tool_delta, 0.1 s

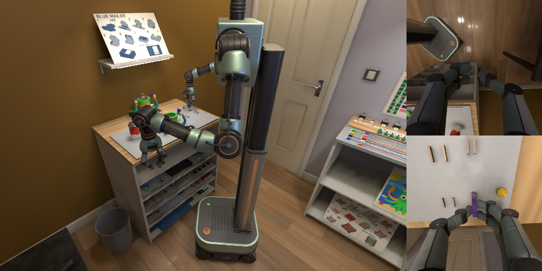R -100 690 1566, 0 100 0, -72 0 70, 3, tips 0 -10 145, 12 10 146, -12 10 146. L -200 581 670, 4 100 2, -79 4 -62, 13, tips 0 16 145, 12 -15 147, -12 -15 147. Base. Camera 1625, 1 54 84, 100 -1 0

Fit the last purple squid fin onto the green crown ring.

R501501450500499492497t500515492i500488495m500488495 L500500500500500500499t500500500i500500500m500501500 B500500500
